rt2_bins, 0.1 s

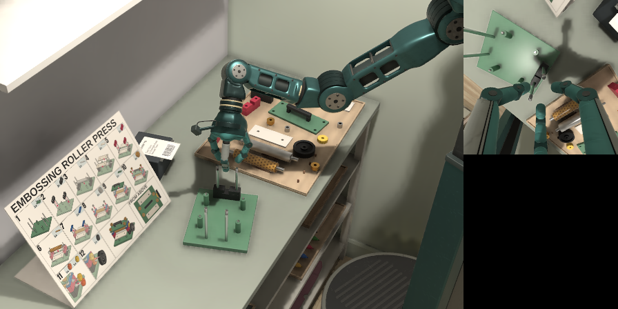R 346 481 145, -2 5 -100, 67 -74 -4, 41, tips 0 -29 152, 25 14 153, -25 14 152. Base. Camera -704 1307 1303, 59 -48 -65, -62 -79 1

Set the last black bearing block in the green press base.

0 142 121 131 128 128 116 177 128 128 128 128 128 128 128 128 128 128 128 128
